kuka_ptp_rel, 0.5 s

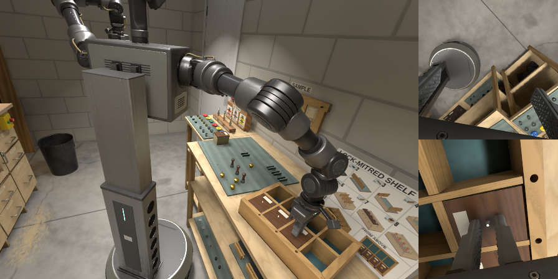R joints 87 138 -129 81 -50 8 -16, -149 -710 957, 0 0 -100, -77 64 0, 17. L joints 156 46 -137 111 -83 41 -150, 423 402 1372, 0 0 -100, 94 -33 0, 110. Torso joints 907. Base. Camera -673 -497 1519, 86 22 -47, 29 -95 8

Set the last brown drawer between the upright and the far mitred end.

R: PTP_REL {A1 -2.76, A2 -1.64, A3 8.32, A4 11.57, A5 -5.55, A6 -5.34, A7 11.82}
L: PTP_REL {A1 -0.09, A2 -0.14, A3 0.11, A4 0.05, A5 0.08, A6 0.02, A7 0.22}
